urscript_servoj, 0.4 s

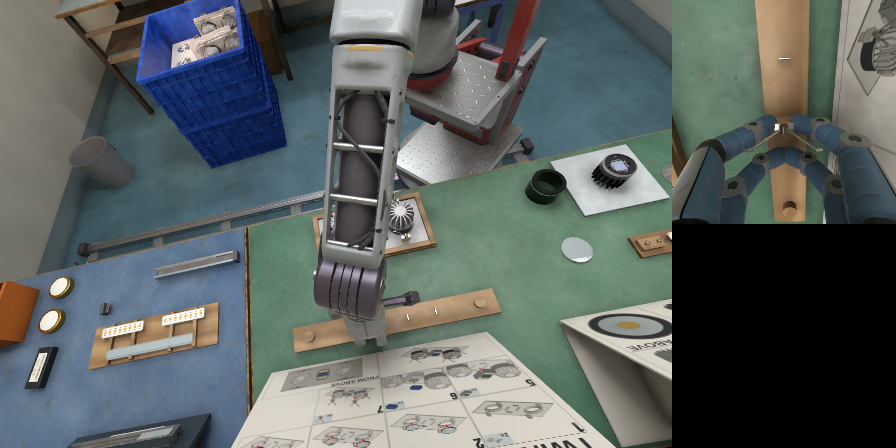R joints -27 52 82 0 46 -24, 867 295 33, 0 0 -100, 64 77 0, 12, tips 19 -13 146, 18 14 145, -18 5 145, -18 -4 145. Torso joints 412. Base. Camera 926 407 655, -25 -43 -87, -66 73 -17
servoj([-0.4659, 0.9134, 1.4318, -0.0007, 0.8001, -0.4149])
rq_move(231)
set_thumb([0.019, -0.013, 0.146])
set_index([0.018, 0.014, 0.145])
set_middle([-0.018, 0.005, 0.145])
set_ring([-0.018, -0.004, 0.145])
set_torso([0.412])
set_base([0.000, 0.000, 0.0000])

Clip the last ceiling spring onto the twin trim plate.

servoj([-0.4277, 0.7974, 1.5774, -0.0025, 0.7680, -0.9498])
rq_move(255)
set_thumb([0.019, 0.019, 0.126])
set_index([0.018, -0.029, 0.115])
set_middle([-0.018, -0.035, 0.112])
set_ring([-0.018, 0.035, 0.112])
set_base([0.000, 0.000, -0.0004])
